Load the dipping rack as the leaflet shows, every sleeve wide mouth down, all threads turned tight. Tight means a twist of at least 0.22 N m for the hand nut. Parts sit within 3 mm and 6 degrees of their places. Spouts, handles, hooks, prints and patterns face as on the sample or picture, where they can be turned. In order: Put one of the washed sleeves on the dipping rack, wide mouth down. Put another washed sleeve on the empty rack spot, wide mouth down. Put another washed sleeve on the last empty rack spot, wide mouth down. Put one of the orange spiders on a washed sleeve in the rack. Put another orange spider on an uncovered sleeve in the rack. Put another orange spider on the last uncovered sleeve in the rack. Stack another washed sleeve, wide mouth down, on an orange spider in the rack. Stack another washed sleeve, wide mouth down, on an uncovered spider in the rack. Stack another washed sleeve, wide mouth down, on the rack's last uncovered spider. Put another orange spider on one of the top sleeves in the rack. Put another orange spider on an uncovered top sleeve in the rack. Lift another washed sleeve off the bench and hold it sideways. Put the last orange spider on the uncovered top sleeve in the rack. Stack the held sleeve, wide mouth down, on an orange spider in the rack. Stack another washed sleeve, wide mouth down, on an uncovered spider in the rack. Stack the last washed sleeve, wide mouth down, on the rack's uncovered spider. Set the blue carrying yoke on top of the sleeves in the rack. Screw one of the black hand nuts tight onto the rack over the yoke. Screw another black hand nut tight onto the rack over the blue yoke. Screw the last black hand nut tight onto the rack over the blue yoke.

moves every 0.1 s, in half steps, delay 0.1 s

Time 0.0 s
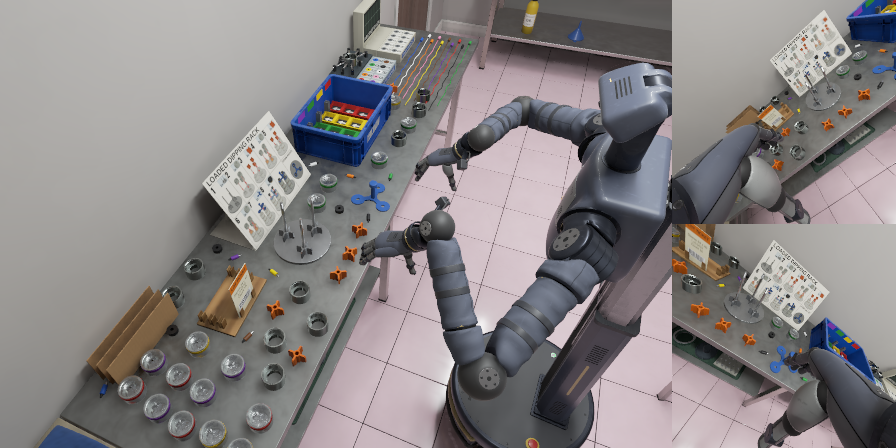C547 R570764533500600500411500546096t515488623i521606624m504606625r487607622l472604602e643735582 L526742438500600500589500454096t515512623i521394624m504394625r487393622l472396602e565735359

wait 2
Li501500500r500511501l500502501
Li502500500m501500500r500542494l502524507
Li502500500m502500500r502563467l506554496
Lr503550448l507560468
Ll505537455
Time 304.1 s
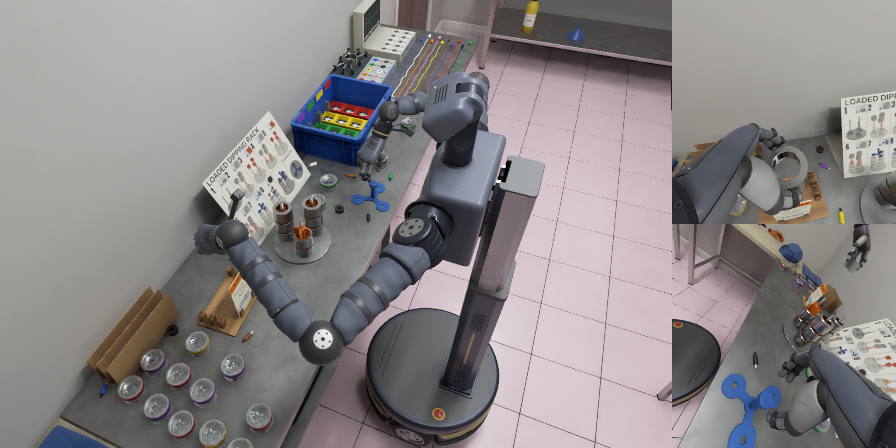C547 R524794578500600500437500422048t515515625i524579625m506579626r490540566l479539560e612735619 L415748465511587548598500479056t516489625i523418625m506417626r490457556l478459551e485736380

R505536502t500504500i500496500m500496500
R505544502t500507499i500497500m500496499r500500499
R503542501t500503500i500497500m500497500
R502536499t500507499i500496499m500496499l500500499
R502526499t500499500i500499500m500499500l500499500
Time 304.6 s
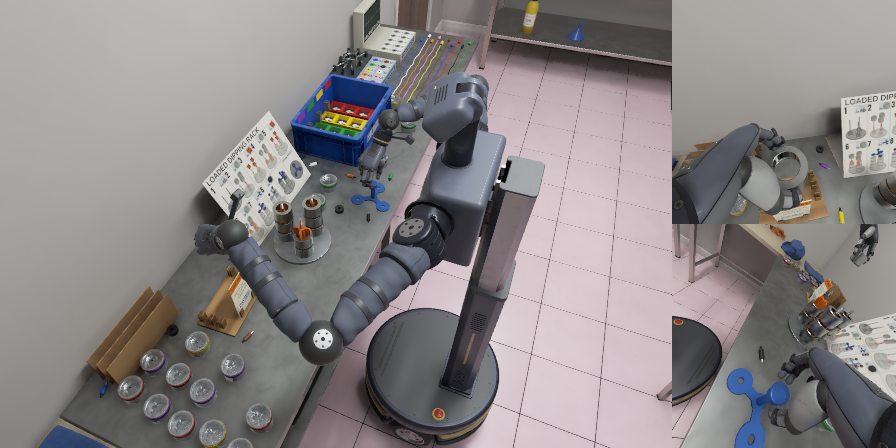C547 R524804579500600500437500422040t515520624i524575625m506575625r490540566l479539560e612737619 L415748465511587548598500479056t516489625i523418625m506417626r490457556l478459551e484736380

R500514500500500500500
Rr500500501
Rl501500500
Rt500503500i500496500m500496500
Rt500512500i500488500m500489500
Ri500488500m501489500
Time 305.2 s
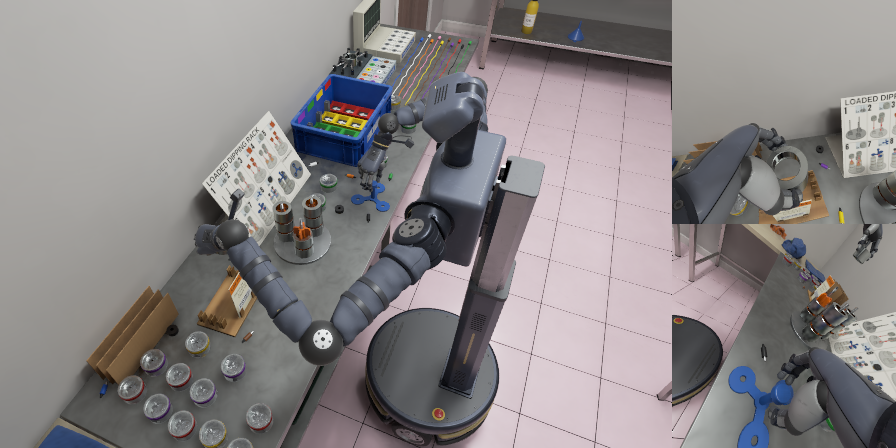C547 R524806579500600500437500422038t515520624i524574625m506573625r490540566l479539560e611739619 L415748465511587548598500479056t516489625i523418625m506417626r490457556l478459551e484736380

Rt500511500m501490500
Rt500501500i500499500m500499500
Rt501512496i499494498m499494497r500500498l500500499
Rt502524491i498489496m499489494r500500497l500500497
Rt503532487i498485494m499485493r500500497
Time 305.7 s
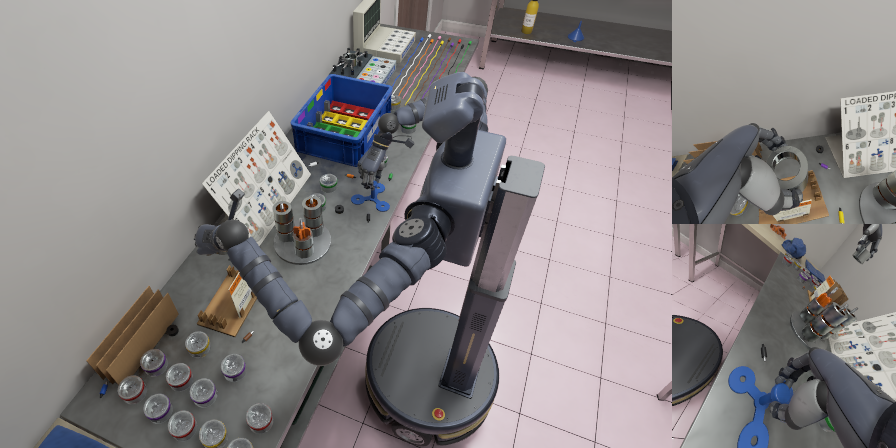C547 R524806579500600500437500422022t515527625i524564626m506565626r490540565l479539559e611739619 L415748465511587548598500479056t516489625i523418625m506417626r490457556l478459551e484736380

Rr500500497l501500497
Ri497485495m500485494r500500497l501501497
Rt502523492i498489497m500488495r500500497 Lt502467493
Rt502522493i498490497m500489496r500500497l500500498
Rr500500497l500500498
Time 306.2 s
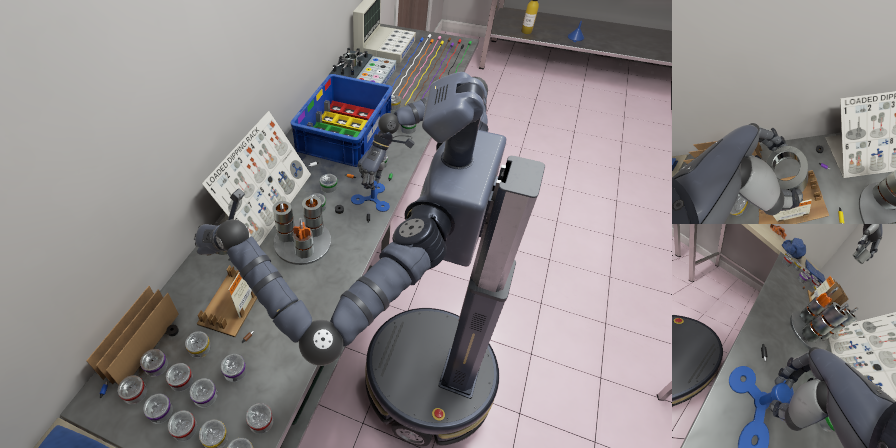C547 R524806579500600500437500422020t515528624i525563625m506565625r490540560l479540554e611739619 L415748465511587548598500479056t515489625i523418625m506417626r490457556l478459551e484736380

R502494499l500500498 L503498501500502500500
R502472499 L517506517500510500500
R499448503497500499500t502523492i498489496m500487495r500501498l500501499 L534516535500520500500
R492442507492510496500t502526491i497487496m500486494 L553524553498526501500
R483446512489522493500t503529489i497486495m500484493l500501499 L565528568496530501500
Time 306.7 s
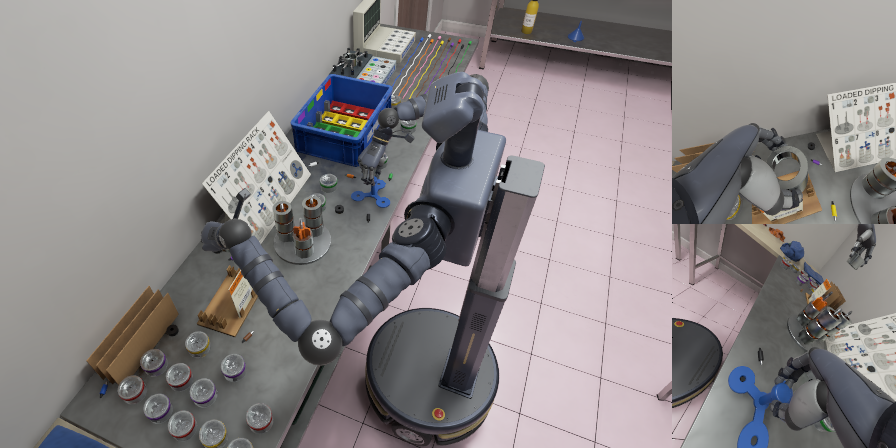C547 R524798579501600497435499424020t515528624i524563625m506565626r490541557l479540552e612736619 L422751472517587546594500467056t515489625i523418625m506417626r490457556l478459551e484737381

R468452522487528492500t503530488i497485495r499502499l500501499 L572528576498530501500
R451456535487532492500 L574526575498528501500e483514523
R439454543490534491500e462524505 L574526575498526501500e480514526
R433448545492536490500e451524507 L574522575500524500500
R432444548495536491500 L575522573500522500500
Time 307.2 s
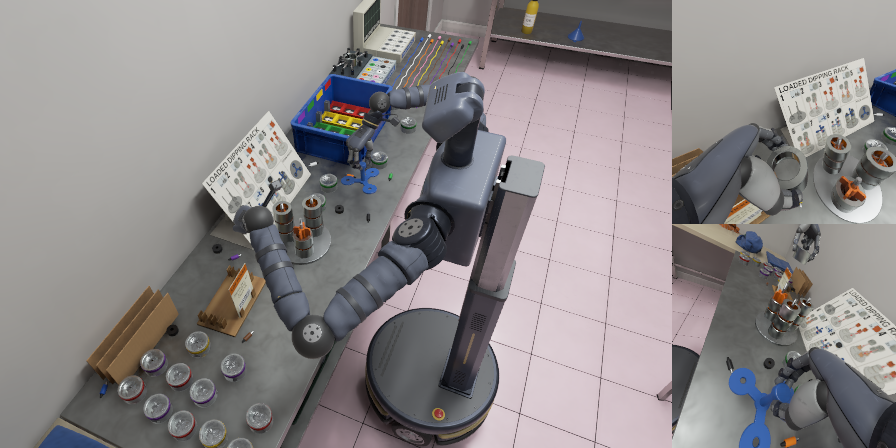C547 R511786588507599485415498447020t515529624i524562625m506565626r490542556l478541551e604740620 L442759493527588539583499444056t515489625i523418625m506417626r490457556l478459551e479742389

R432446548499536492500 L577522572501522502500
R437446548501536491500 L577524572501522502500
R440444547502536493500 L573530567501522502500
R445446543504536494500 L554550551501518502500
R452448538507536495500 L534568528501514502500
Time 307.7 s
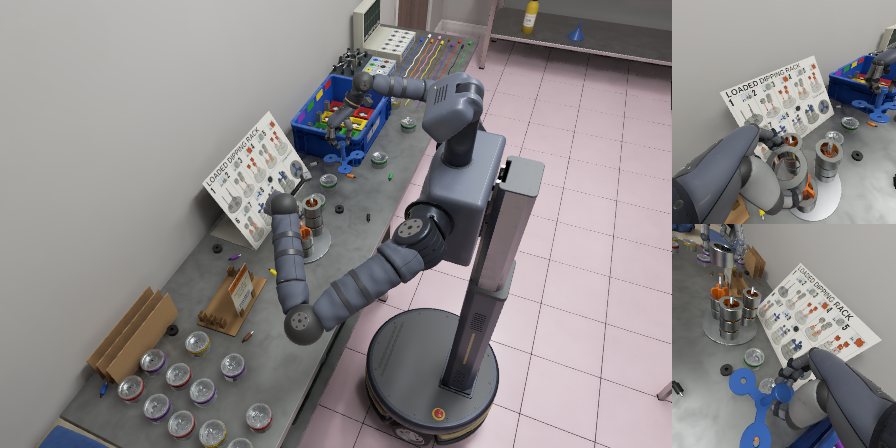C547 R494772601509598483403505478020t515529624i524562625m506565626r490542556l478541551e589744621 L461769511532589533570501429056t515489625i523418625m506417626r490457556l478459551e474750400

R460450536507536495500 L514566510
R465450532508536497500 L504550499
R472452527508536499500 L501526497
R478456527510538498500 L502508499
R483458523510536498500
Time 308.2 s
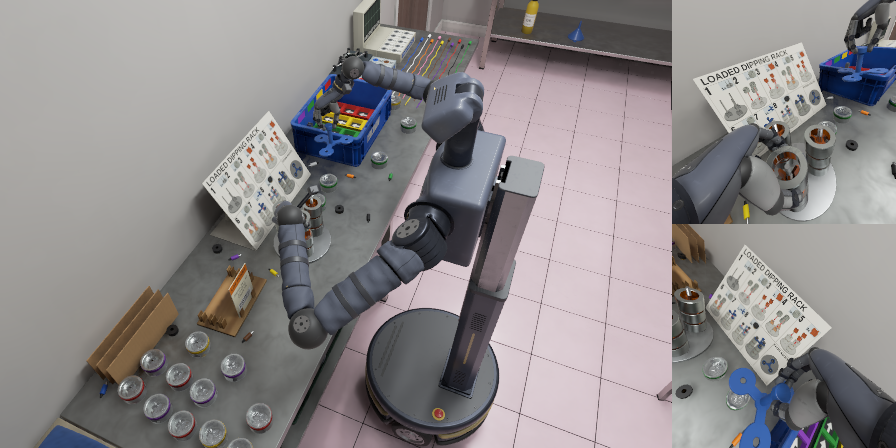C547 R484760610507599487401509513020t515529624i524563625m506565626r490542556l478541551e578741621 L463781512533589532568501427056t515489625i523418625m506417626r490457556l478459551e476756400

R488460519511536500500
R491462516511536502500
R495462515511536502500
R500464511511534502500
R501470508511532502500
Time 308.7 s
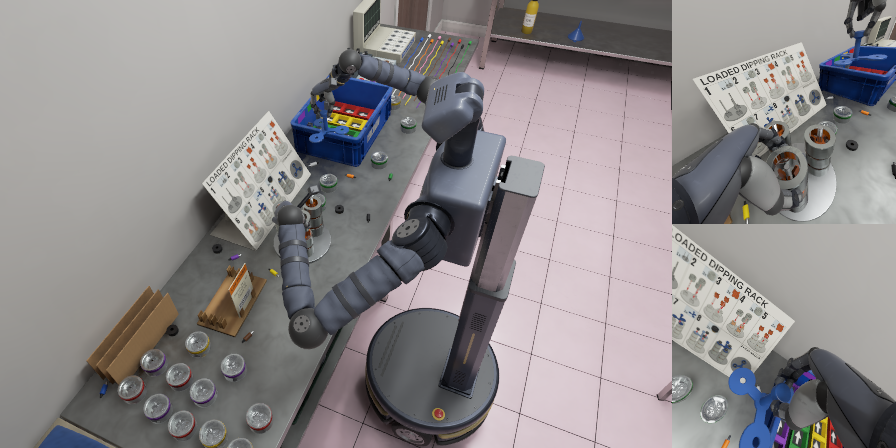C547 R482751615503600495411505545020t515529624i524563625m506565626r490542556l478541551e573738621 L463781512533589532568501427056t515489625i523418625m506417626r490457556l478459551e476756400

R502476506510526503500 L501496497
R503482503505518502500
R503488501503508501500
hold
hold
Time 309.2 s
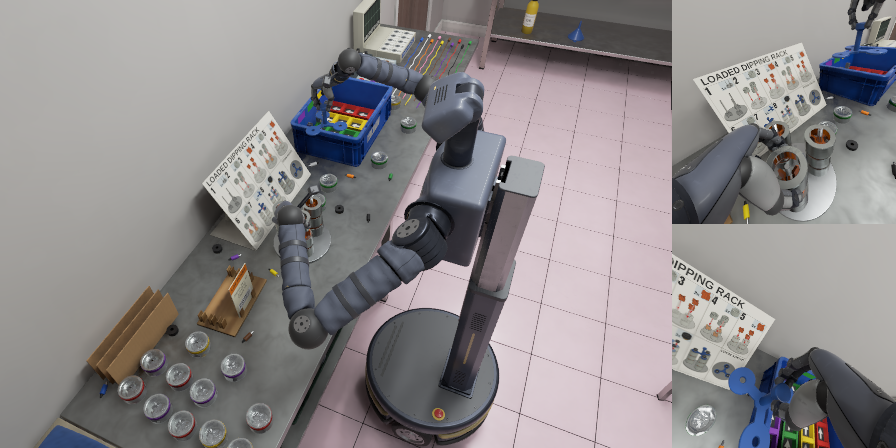C547 R482748616500600499418501557020t515529624i524563625m506565626r490542556l478541551e571736621 L463780512533589532568501427056t515489625i523418625m506417626r490457556l478459551e476756400

hold
hold
hold
R503498497 L501496497
hold
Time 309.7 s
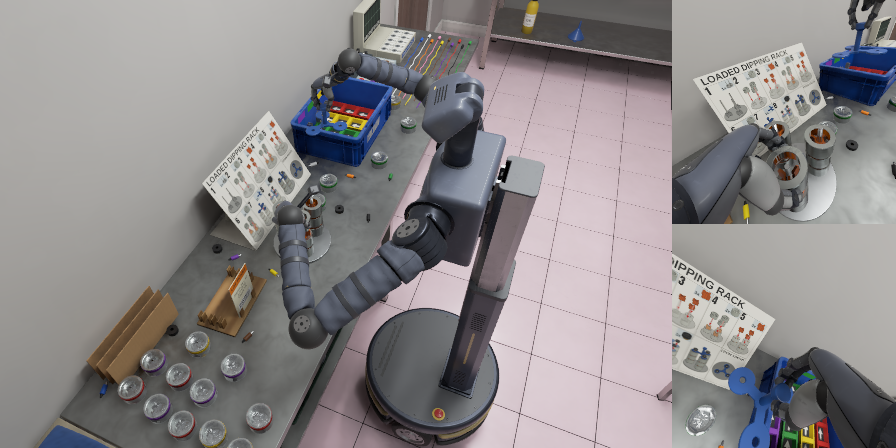C547 R482748616500600499418501557020t515529624i524563625m506565626r490542556l478541551e571736621 L463780512533589532568501427056t515489625i523418625m506417626r490457556l478459551e476756400

R504496499
hold
hold
L500504500
L501512502
L501520502
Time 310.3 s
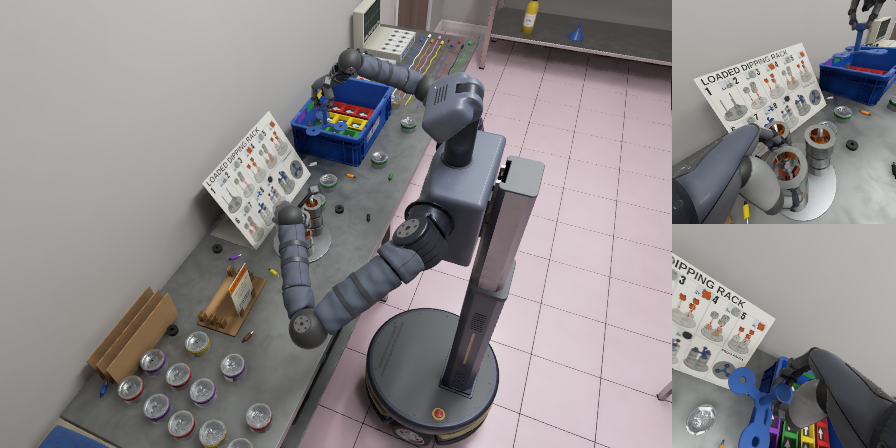C547 R482748616500600499418501557020t515529624i524562625m506565626r490542556l478541551e571736621 L463781512533589532568501427056t515489625i523418625m506417626r490457556l478459551e476756400

Rm500483492 L500524500
L501524497
L501522497
L501518497e503500497
L502512499
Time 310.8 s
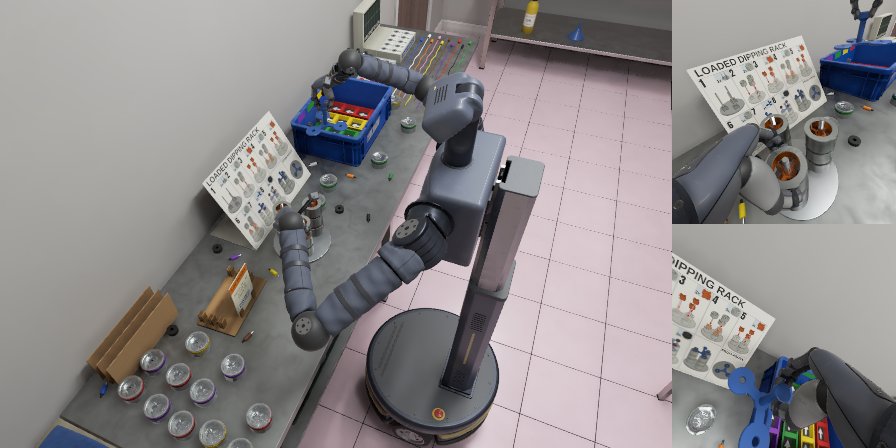C547 R482748616500600499418501557020t515528624i524562625m507565626r490542556l478541551e571736621 L462788512533589532568501427056t515489625i523418625m506417626r490457556l478459551e477758400

hold
Rt504529489
hold
hold
L499498498t500467493
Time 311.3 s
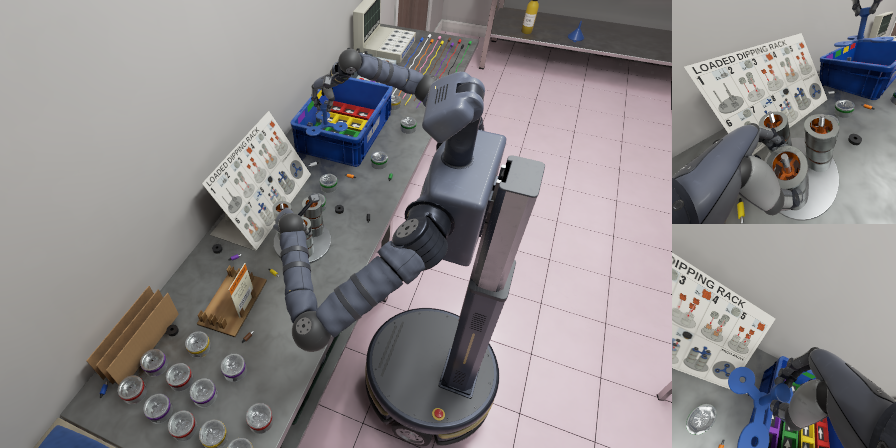C547 R482748616500600499418501557020t516528624i524562625m507565626r490542556l478541551e572736621 L462789512533589532568501427056t516489625i524418625m507418626r490457556l478459551e477758400

hold
L500498500
hold
L499498498
hold
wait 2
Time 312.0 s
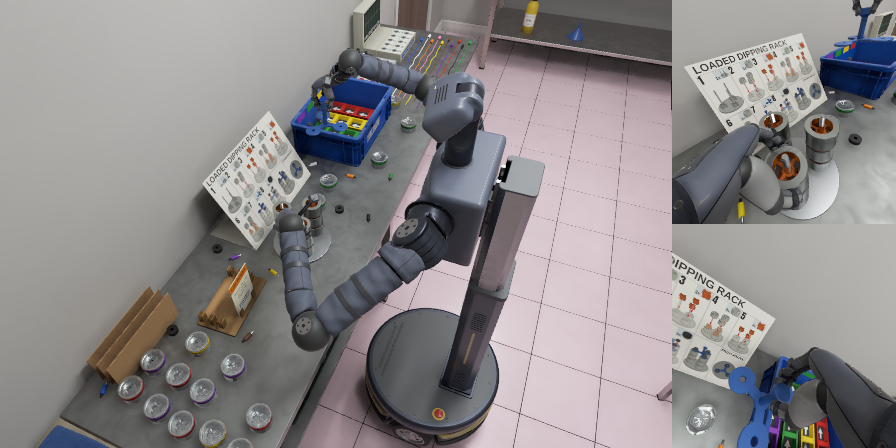C547 R482748616500600499418501557020t516528624i524562625m507565626r490542556l478541551e572736621 L462789512533589532568501427056t515489625i523418625m507418626r490457556l478459551e477758400

R493496479501492502500 L502502499t500477496i499510499m500514496
R484496457501482504500 L502504499t500493500i500503500m500504500
R474496435501472504500 L502504499t500501500i500499500m500499500
R469496420499468504500 Lt500502500i500497500m500498500
R465494408500466506500 Lt500502500i500496500m500497500
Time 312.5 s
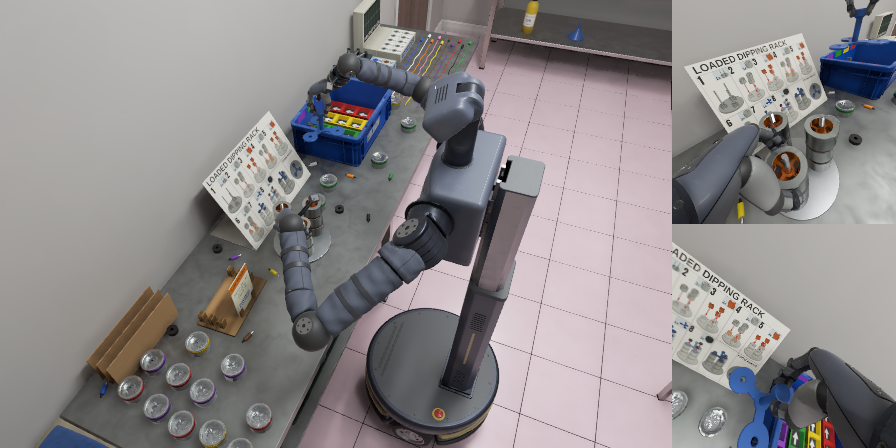C547 R478748606498600500410498544020t516528624i524562625m507565625r490542556l478541551e569737620 L462789512533589532568501427060t516491625i524417625m507416626r490457556l478459551e477758400

R465490402500464506500 L502500499t500504500i500496500m500496500
R468486399501466504500 Lt500509500i500492500m500491500r500500503l501502503
R470484400501468504500 L499492498t500506500i500495500m500494500r500501504l501502505
R472482399501470504500e445494477 L495472493r500502507l500501504
R474480399501470504500e441490472 L490450484496496501500r500501504l500500502
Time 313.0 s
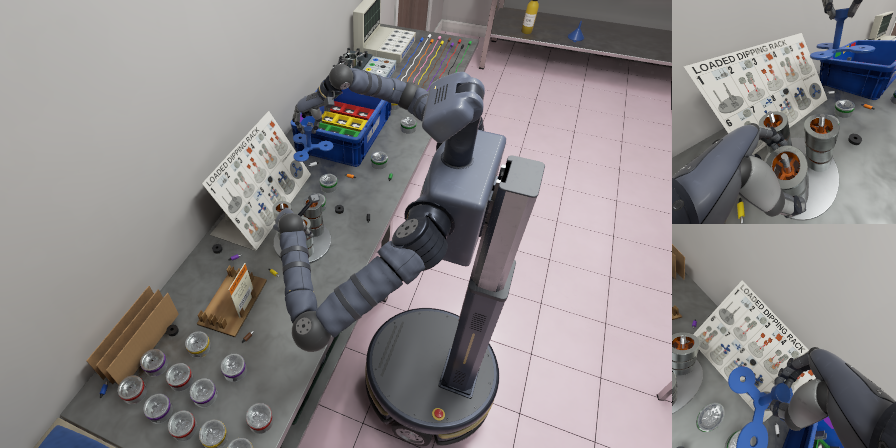C547 R468746580494600499401494514020t516528624i524562625m507565625r490542556l478541551e556739615 L462788512533589532568501427076t516499625i524408625m507408626r490458559l479461555e477758400

R478478397501472502500e443490472 L476438462489488506500r500500503l500500502
R482478398501472502500 L461438438484482508500r500500502
R482476398500472500500 L452450420482480509500r500500502
R484474397500472500500 L449462412484480508500l501500502
R486476397502472499500 L446472409486478509500r500501501
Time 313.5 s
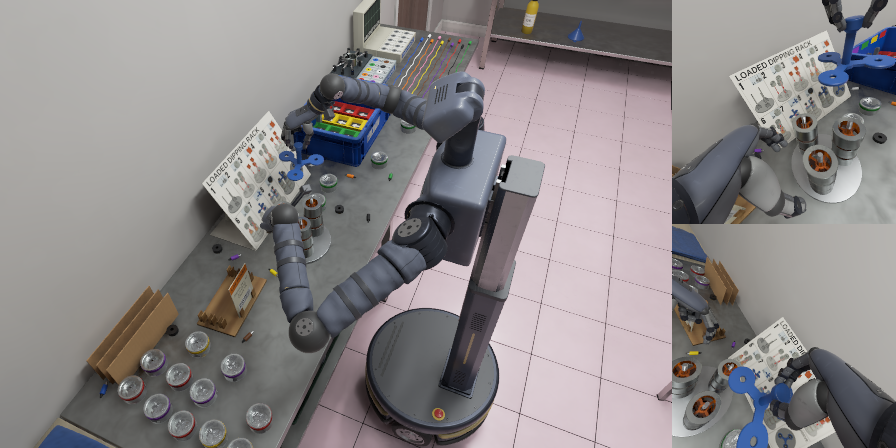C547 R463741552494600499401493487020t516528624i524562625m507565625r490542556l478541551e540737607 L453774498524594525577497437076t516499625i524409625m507408626r490459564l478461557e477748394

R491476397502472499500 L446476409486478509500r500501501
R494482407501470496500 L446476409484478510500r500501501l500500501
R497488420500470494500 L447476411484478510500
R499504451500476494500 L447474413484476510500
R499514479499486496500 L451474418487474511500
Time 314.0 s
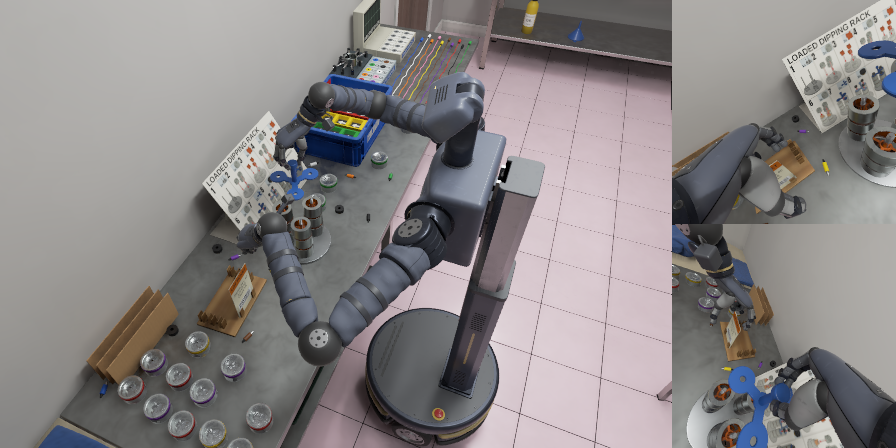C547 R460738527498600499408498460020t516528624i524562625m507565625r490542556l478541551e524733592 L436767470510598515590497457076t516499625i524409625m507408626r490460566l479461559e485738380

R501512496499494498500 L462478435488478509500
Rt502528489i497486495m498484492 L474482456492484507500
L486488479495490504500
hold
Rt502529489
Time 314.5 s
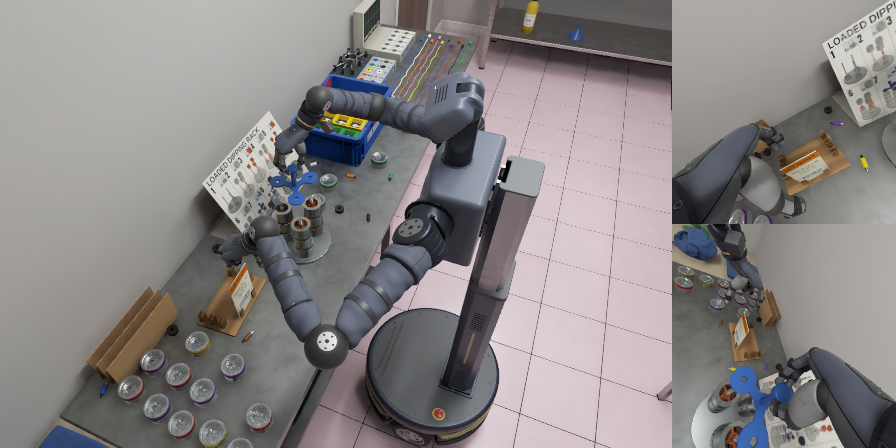C547 R460740527499600499410499457020t516528624i524562625m506564625r490542556l478541551e524734592 L429763459503599510595500469076t516499625i524409625m507408626r490460566l479461559e487735377

hold
hold
L502500499
R501496502
L502500499
